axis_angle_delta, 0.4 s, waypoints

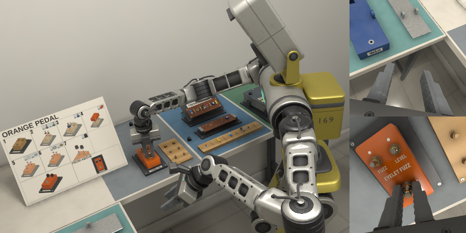R 552 -90 63, 0 0 -100, -98 -20 0, 15. L 438 277 162, 73 -10 -68, -14 -99 0, 39. Base. Camera 255 1098 982, 12 -84 -53, -99 -6 -14

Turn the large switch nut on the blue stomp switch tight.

right position: 0.0 0.0 0.0; rotation: -0.09 0.02 -1.00 5.3; gripper: 3.0
left position: 0.0 0.0 0.0
base: 0.0 0.0 0.0
